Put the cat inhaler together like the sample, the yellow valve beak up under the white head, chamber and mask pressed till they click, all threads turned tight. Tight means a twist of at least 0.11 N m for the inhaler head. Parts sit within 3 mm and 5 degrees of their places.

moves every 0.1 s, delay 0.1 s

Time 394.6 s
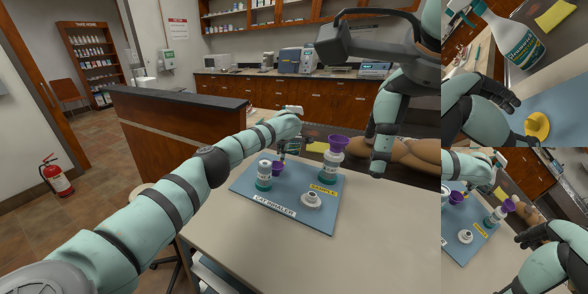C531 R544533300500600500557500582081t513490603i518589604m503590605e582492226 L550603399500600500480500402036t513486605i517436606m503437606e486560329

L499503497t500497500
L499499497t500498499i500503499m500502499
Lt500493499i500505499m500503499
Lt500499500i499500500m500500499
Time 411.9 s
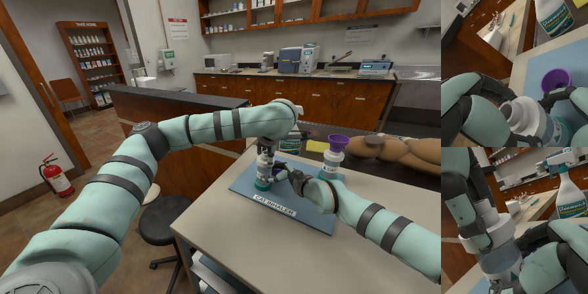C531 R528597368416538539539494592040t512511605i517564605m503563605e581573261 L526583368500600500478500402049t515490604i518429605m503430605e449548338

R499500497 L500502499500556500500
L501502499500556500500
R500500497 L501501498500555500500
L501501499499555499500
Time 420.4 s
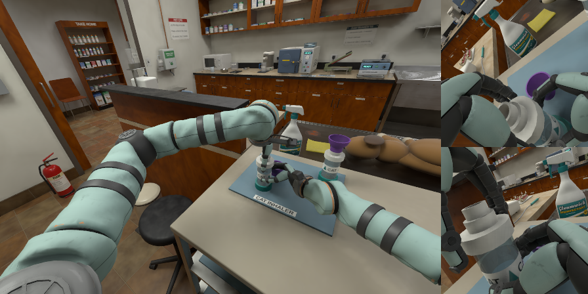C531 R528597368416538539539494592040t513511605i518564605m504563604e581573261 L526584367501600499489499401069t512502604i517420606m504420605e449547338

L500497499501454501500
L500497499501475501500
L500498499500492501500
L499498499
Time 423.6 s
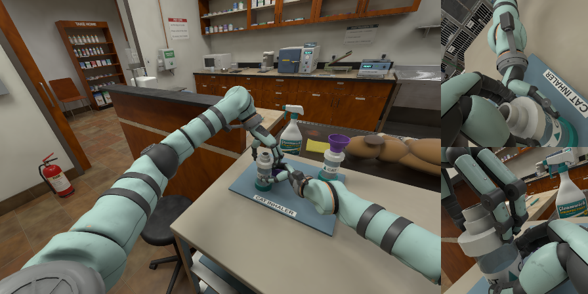C531 R528597368416538539539493592040t513511605i518564605m504563604e581573261 L526584368500600500417500556049t512492604i517430605m503431605e455560338

L500498498500499500500t500501500i500499500m500499500
Lt500501500i500499500m500499500
Lt501501500i500498500m500498500
Lt501502500i500497500m500497500
Lt501507500i500493500m500493500
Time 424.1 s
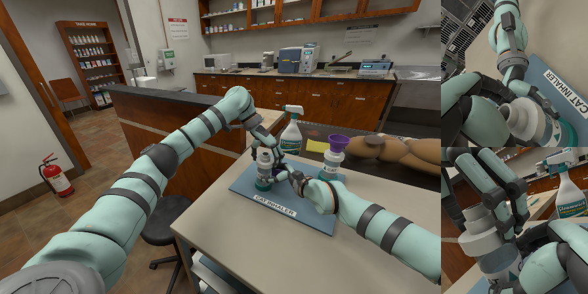C531 R528597368416538539539493592040t513511605i518564605m504563604e581573261 L526584368500600500417500556055t512495604i517427605m503428605e455560338

L500498499500499500500t501509500i500492500m500492500
L500498499500483500500t500506500m501494500
L500499498500462501500t500502500i501498500
L499499498500450500500
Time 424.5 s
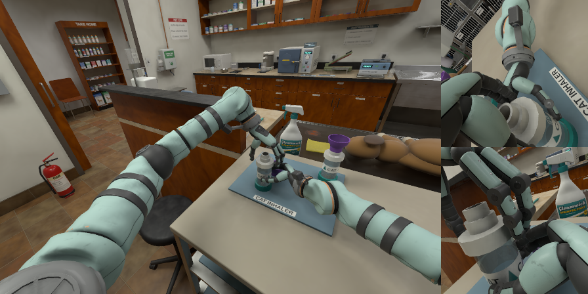C531 R528597368416538539539494592040t513511605i518564605m504563604e581573261 L526584368499600500402499521070t513502604i517420605m503420605e447561338

L500498498501446499500
L501498498501445499500e478491498
L501498498500446499500
L501498499500446499500
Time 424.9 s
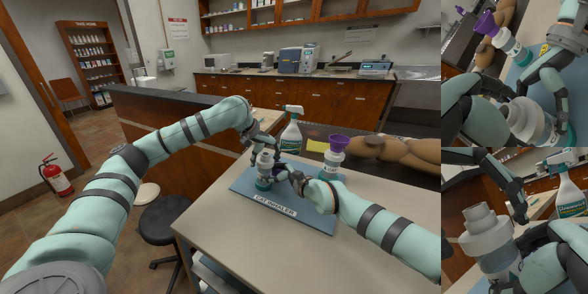C531 R528597368416538539539493592040t513511605i518564605m504563604e581573261 L526584367499600500418500442069t513502604i518420605m504420605e437556337

L501498499500446499500
L501498499500446500500
L501498498500445500500
L501498499500445500500
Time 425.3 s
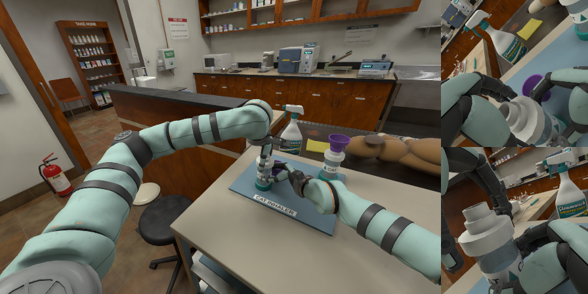C531 R528597368416538539539494592040t513511605i518564605m504563604e581573261 L526584367501600499487499401069t513502604i518420605m504420605e446548338

L500498499500446500500
L500497499501462501500
L500497498501484501500
L500498498
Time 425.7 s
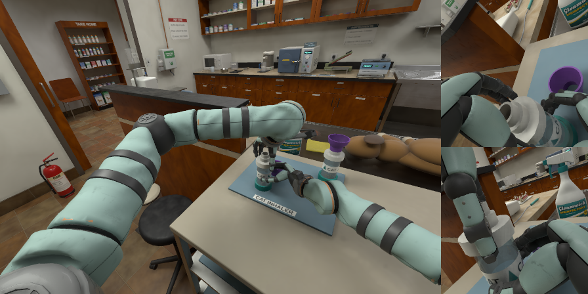C531 R527597368416538539539494592040t513511605i518564605m504563604e581573261 L526584368500600501531500405069t513502604i518420605m504420605e458540337

hold
Lt500498500i500501500m500501500
Lt500492500i500507500m500507500
L500500499t500487500i500512500m500512500
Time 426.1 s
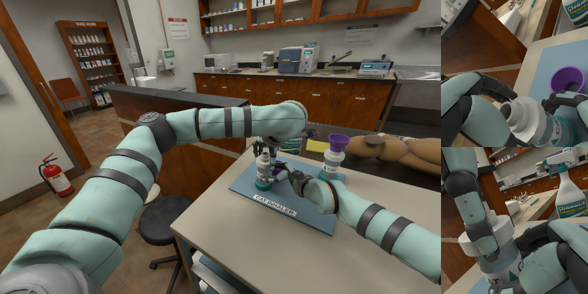C531 R528597368416538539539494592040t513511605i518564605m504563604e581573261 L526583368500600500531500405065t513500604i518422605m504422605e458540337

L500500499t500487500i500512500m500512500
Lt500488500i500511500m500511500
Lt500495500i499503500m500500499
Lt501485499i499508500m500503499
Lt502475496i499514498m500506498
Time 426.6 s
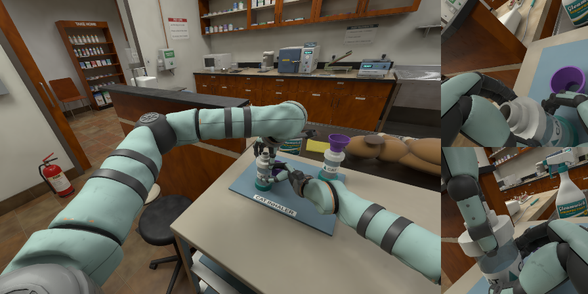C531 R528597368416538539539493592040t513511605i518564605m504563604e581573261 L526584368500600500531500405051t513492605i518429606m503429605e458540337

L500499498499514500500i499515498
L500499498499534500500t501475495i499518497m500510498
L499499499500545500500
L499499499500548500500i500519498
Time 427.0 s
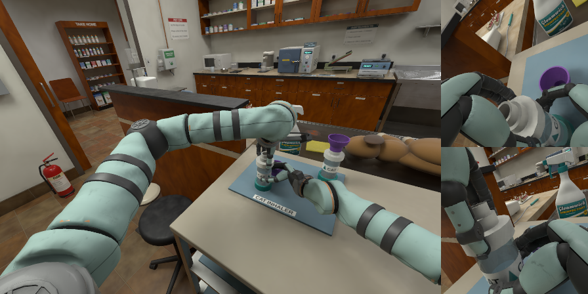C531 R528597368416538539539493592040t513511605i518564605m504563604e581573261 L526584368500600499489499401049t513490604i517429605m503429605e449547338

L500499498500549500500
L500499498500549499500
Rt499526494m501493498 L500499499500548499500
L500499499500548500500
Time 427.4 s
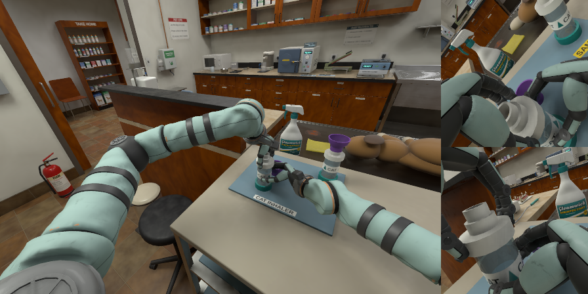C531 R528597368416538539539493592040t513511605i518564605m504563604e581573261 L526584368500600500420500440049t512490604i518429605m502429605e437555337

L500498499500542500500
L500498499500533499500
L501498498500527500500
L501498498500526500500
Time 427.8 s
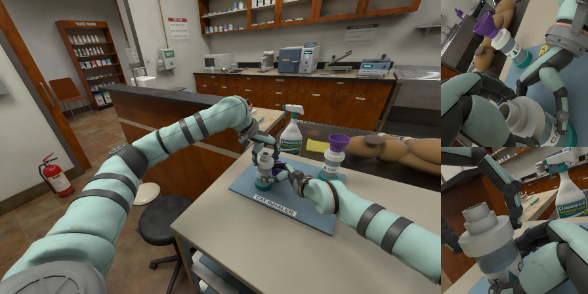C531 R528597368416538539539494592040t513511605i518564605m505563604e581573261 L526584368500600500402500481049t512490604i518429605m502429605e438559337

L500498498500526500500
L500498499500525500500
L500499499501526500500
L500498498501526500500
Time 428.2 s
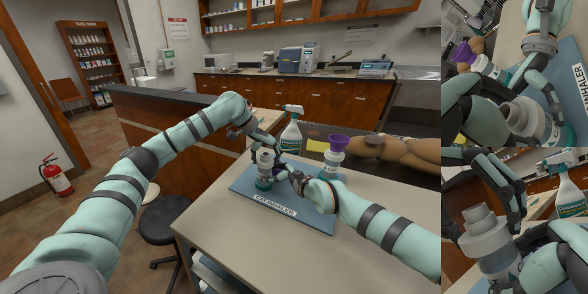C531 R528597368416538539540494592039t513511605i518563605m505562604e581573261 L526584368501600500403501524049t514491604i518429605m502430605e444561338

L500498498500518501500
L500498498500508501500
hold
Lt497475495m502508499
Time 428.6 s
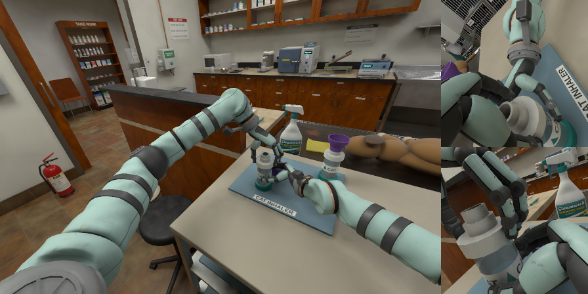C531 R528597368416538539540494592039t513510605i518562605m505561603e581573261 L526584368501600500406501535049t515491605i517429605m502430605e448561338

Ri499486497m500495500 L500499499500500500500
hold
Lt496475495i500517498
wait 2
L499498498500499501500t497487499i500509500m501504500
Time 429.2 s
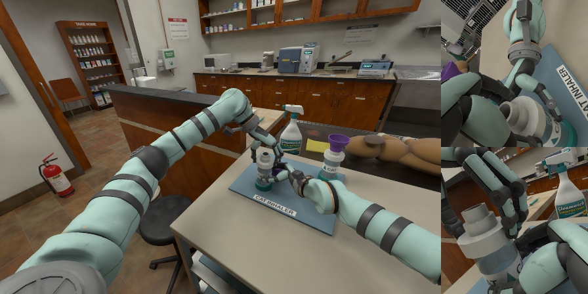C531 R528597368416538539540494591039t513510605i518562605m504561604e581573261 L526584368501600499406501535049t515491605i517429605m503430605e448561338

L499498498501498501500t501500500i501500500m500501500
Lt501501500i500499500m500499500
Lt501501500i500499500m500499500
L500499498500500500500t500502500i500498500m500498500
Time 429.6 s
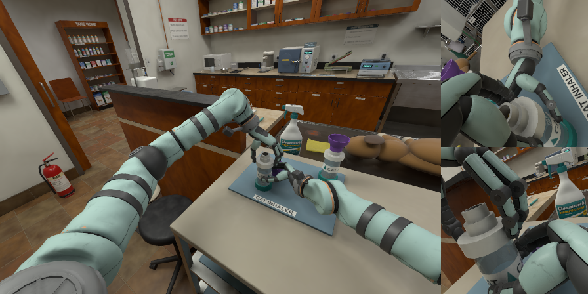C531 R528597368416538539540494592040t513510605i518563605m504562604e581573261 L526584368500600500406500533052t515493605i517428605m502428605e448561338

Lt500502500i500497500m500497500
Lt499510500i500492500m500492500
Lt499513500i500487500m501487500
Lt498512500
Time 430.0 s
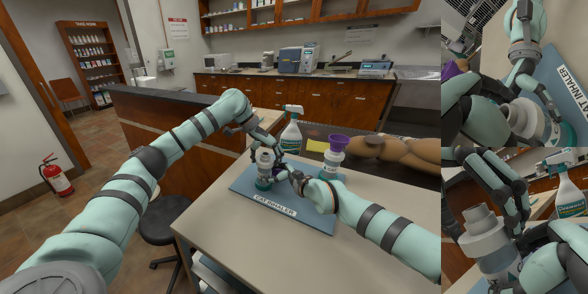C531 R528597368416538539540494592040t513510605i518563605m504562604e581573261 L526584368500600500406500533064t515499605i517422606m502423606e447561338

hold
Rt498523496i499487498m500495499 L500498499i501499500
Rt499510499i500494499m500498499 L500497499
R499499496t500499500i500500499m500501500 L500495499
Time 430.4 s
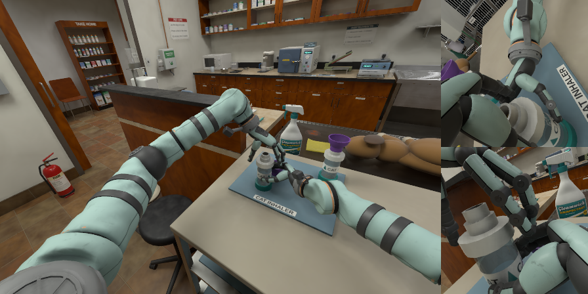C531 R528597368416538539540494592040t513510605i518564605m504563604e581573261 L526584368500600500406500533081t513508604i518413605m503414606e448561338

Rt500499500i500501500 L500490499i500501500
R500498496t500498500i500501500m500502500 L500483498
R505495493t499498499i500502500m500502500 L502474499500499500500
R512492489t499496499i500504500m500505500 L504467502500498500500
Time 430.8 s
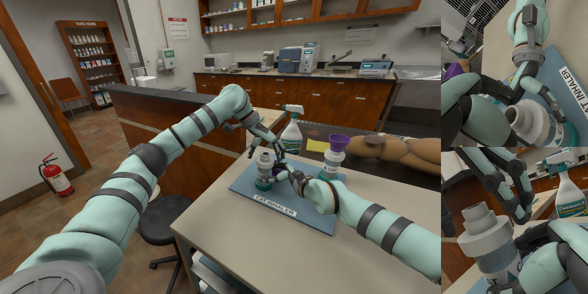C531 R529597367416538539540494592045t514508605i518565605m504565604e583572260 L526577368500600500405500532081t513508604i518414605m503414605e449557338

R520488485t499493500i500510501m500510501 L514478512500497500500
R525485483t499489500i500514500m499515501 L526497524500496500500
R530480482t500487500i500517500m499518501 L528516526501495500500
R533473481t500490500i499511500m499514500 L524530523501495500500
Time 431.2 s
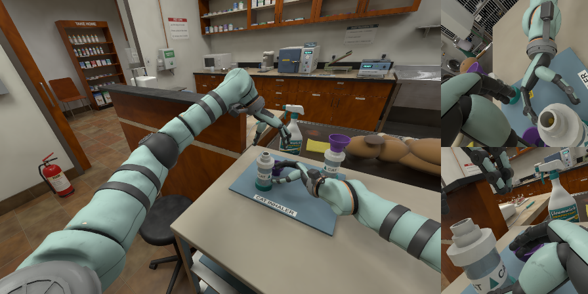C531 R540591362416538539540494592070t513497604i518580606m504579606e593569255 L535575377500600499404501527081t513508604i518414605m503414605e463552337

R530469481t500494499i500507499 L516536516501496500500
R526471482 L510537508501496500500
R520477485 L504530503501497500500
R513483489i500501500 L501521501501498500500
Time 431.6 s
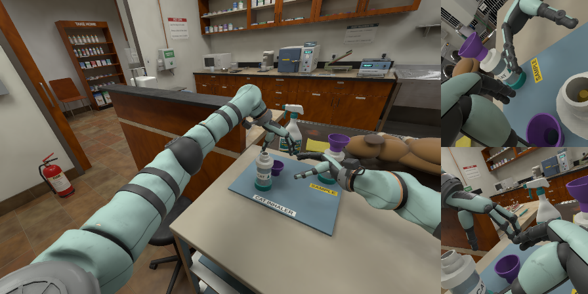C531 R552581356416538539540493592081t513491604i518587605m503587605e602564247 L540589382500600499402500522081t513508604i518414605m503414605e471557335

R506490494 L500511499
R502496497 L499503498501499500500
hold
hold
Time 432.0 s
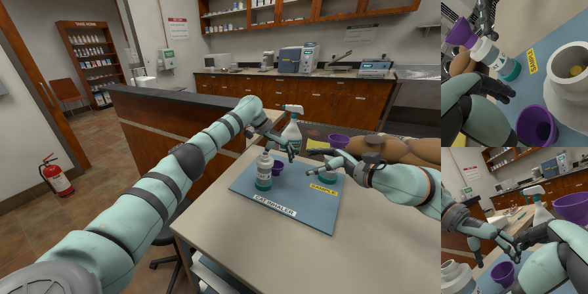C531 R555578355416538539539494592081t513491603i518588605m503587605e603563245 L540593383500600500402500521081t513508604i518414605m503414605e471559335

hold
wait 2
R498498497 L499498496
hold
hold
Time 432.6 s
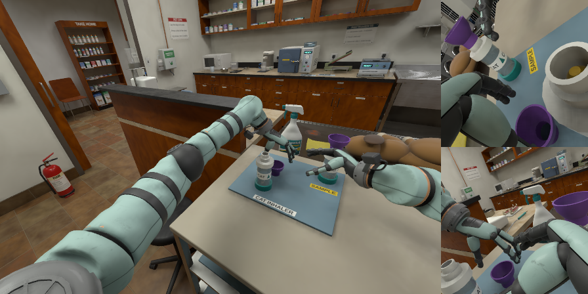C531 R554578354416538539539494592081t513491603i518587605m503587605e603563245 L540593382500600500402500521081t513508604i518414605m503414605e470560335

hold
L499508499t500494500i500506500m500504499
L498518499m500509499
L499523499t500494500i500505500m500505500
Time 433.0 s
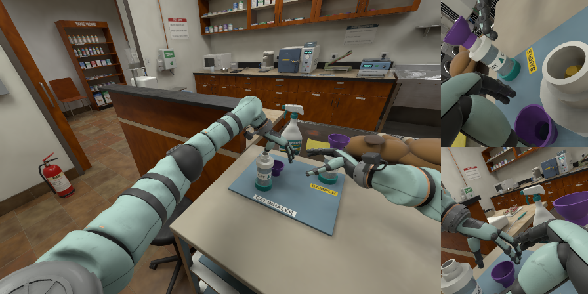C531 R554578354416538539539494592081t513491603i518587605m503587605e604563245 L540596383500600500402500520075t513505605i518418605m503416605e470562335

L499523499t500495500i500505500m500506500
L499517498t500497500i500502500m500501500
L499511497t500493500i500505500m500503500
L499505497t500498500i500501500m500501500
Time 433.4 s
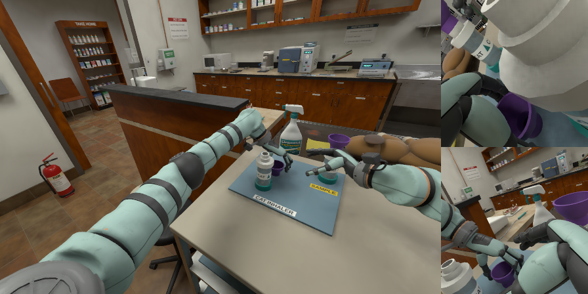C531 R554578354416538539539494592081t513491603i518587605m503587605e603563245 L540606383500600500402500521064t513499604i518423605m503423605e470566334

L499500498t500494500i500504500m500503500
Lt500501500i500499500m500501500
Li500499500
Lt500497500i500503500m500503500
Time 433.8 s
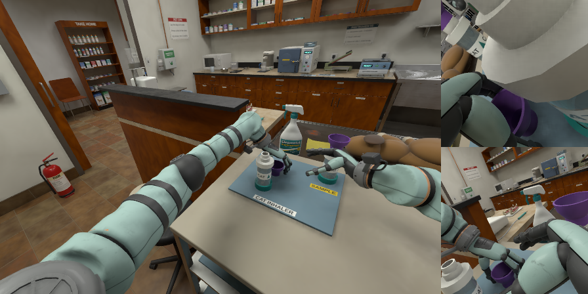C531 R554578354416538539539494592081t513491603i518587605m503587605e603563245 L540607383500600500402500521059t513496604i518425605m503425605e471566334

Lt500491500i500510500m500508500
L499499497t500488500i500512500m500512500
Lt500488500i500512500m500512500
Lt500490500i500512500m500512500
Lt500503500i500499500m500512500
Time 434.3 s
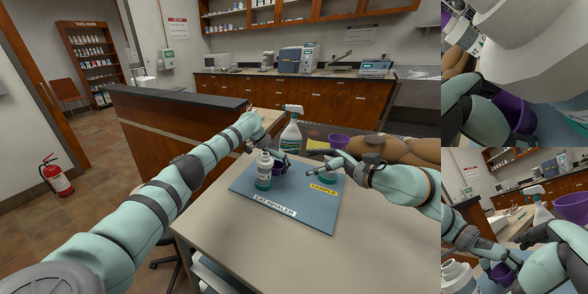C531 R554578354416538539539494592081t513491603i518587605m503587605e604563245 L540607383500600500402500521036t513485605i518436605m504437605e470567334

Lt500495499i500504499m500501500
Lt502477494i499515496m500503498
Lt503468490i499520494m500504497
L499497498t502473492m500507497
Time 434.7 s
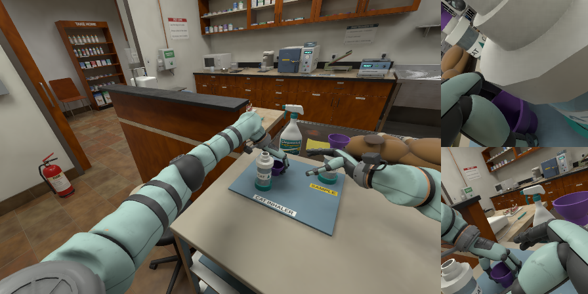C531 R554578354416538539539494592081t513491603i518587605m503587605e603563245 L540607383500600500402500521028t513481603i518440604m503441605e470567334

L499488498500500501500t502475492i499518495m500510497
L499476497500500502500
L499462496501500504500m501509497
L497450494502500506500
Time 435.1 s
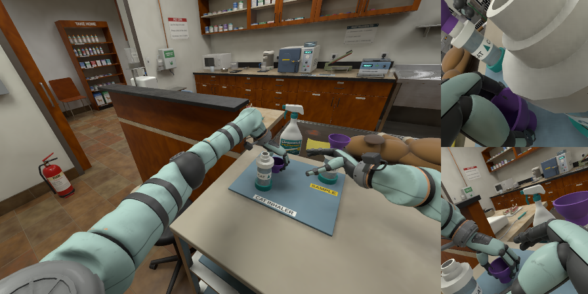C531 R554578354416538539539494592081t513491603i518587605m503587605e604563245 L539600383498600500402498521026t513480603i517441604m503442605e472561335

L494446490502500506500e501467501
L492446486501500506500t502473491i500519495
L487449481501500507500t503469488i500522494m501511496
L483455477501500507500t504465485i499524492m501512495
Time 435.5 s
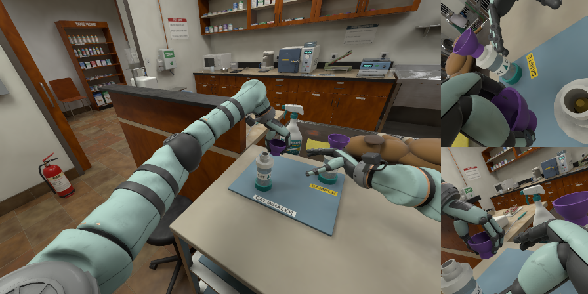C531 R554578354416538539539494592081t513491603i518587605m503587605e603563245 L536575378487599503403487520026t513480603i519441604m503442605e468548336

L479470474501500506500t504464484i498525492m500513495
L478486472501500505500
L485503480500500504500
L493512490500500503500
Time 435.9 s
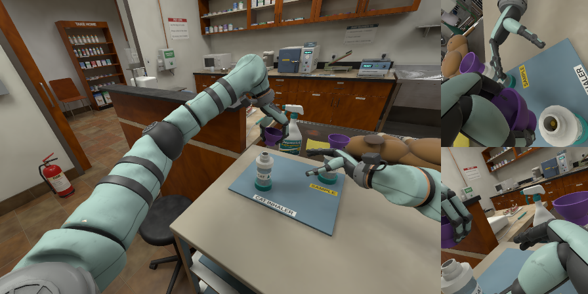C531 R554578354416538539539494592081t513491603i518587605m503587605e604563245 L528567369480598505404479520026t513480603i516441604m502442604e457546338

L498509496
L500502498t503470489i501521494m502510496
L500499498499500500500t502475492i501518496m502508497
hold
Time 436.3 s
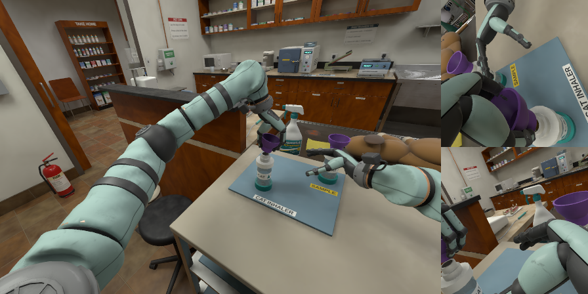C531 R554578354416538539539494592081t513491603i518587605m503587605e603563245 L527571367478597505405478520026t513480603i518441604m503442605e456547337

L499499498
L499503498501501500500
L500506498502501500500
L500506498
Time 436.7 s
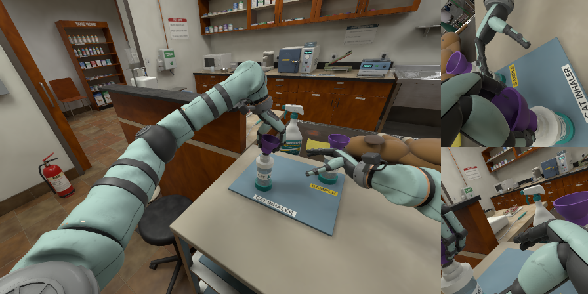C531 R554578354416538539539494592081t513491603i518587605m503587605e604563245 L527572367478597505405477520026t513480603i519441604m504442605e455549338

L499504498
L498501498
L496500499500500499500
L496500499499500492500
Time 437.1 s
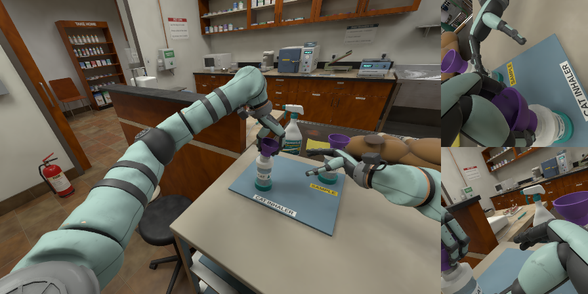C531 R554578354416538539539494592081t513491603i518587605m503587605e604563245 L527574367478597506405478520026t513480603i519441604m504442605e454550338

L496501499497500485500
L496502499496500482500
L496501500496500483500t503470490i498520494m500510496
L498500499498500490500t503474492i498517495m500509496
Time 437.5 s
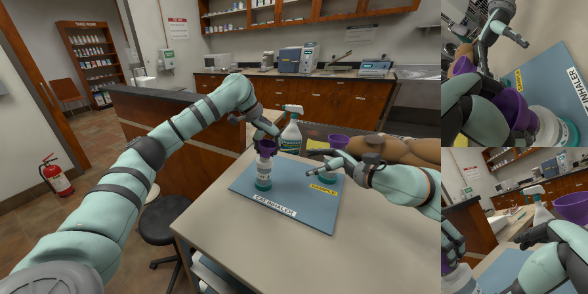C531 R554578354416538539539494592081t513491603i518587605m503587605e604563245 L526576367503600501402502521026t513480603i519441604m504442605e445558338

hold
hold
hold
hold
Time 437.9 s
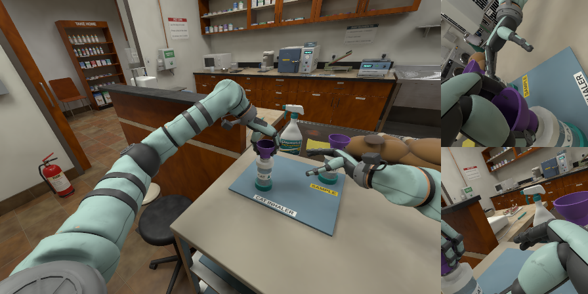C531 R554578354416538539539494592081t513491603i518587605m503587605e603563245 L526576367505600501402505521026t513481603i518442604m503443604e443559338

L500498499
hold
hold
hold
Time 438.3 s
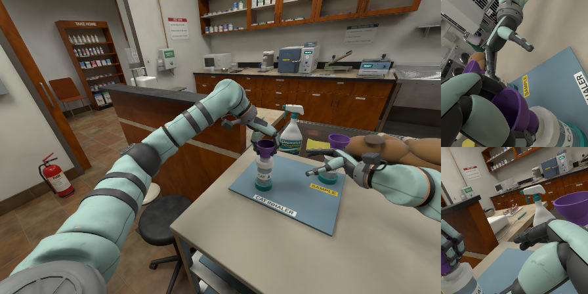C531 R554578354416538539539494592081t513491603i518587605m503587605e604563245 L526576367505600501402505521026t513481603i518442604m503443604e444559338

L501502498t503471490i499518495m501509496
L501507498
L500508499
L500509499t504469488i498520494m501510496
